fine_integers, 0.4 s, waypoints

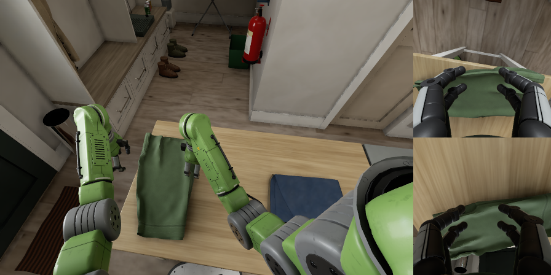R 477 -69 954, 3 3 -100, -88 48 -1, 59, tips 18 -38 147, 18 37 147, -18 38 146, -18 -38 147. L 576 221 955, 0 0 -100, 97 -25 0, 59, tips 18 37 147, 18 -38 147, -18 -38 147, -18 38 147. Base. Camera 105 -18 1654, 57 -15 -81, -25 -97 0
47663,-6918,95377,-15873,26641,125,5925,1819,-3775,14682,1843,3749,14669,-1842,3764,14642,-1842,-3755,14657,57558,22067,95519,-24775,-19278,59,5947,1801,3737,14684,1842,-3810,14676,-1842,-3797,14652,-1842,3791,14659,0,0,0

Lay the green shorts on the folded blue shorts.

46532,-8122,94892,-17217,26163,12,5966,1793,-3801,14684,1842,3781,14672,-1842,3796,14645,-1842,-3787,14661,58424,21648,95550,-25759,-17945,-20,5997,1801,3758,14687,1842,-3843,14679,-1842,-3751,14667,-1842,3801,14652,-14,8,2
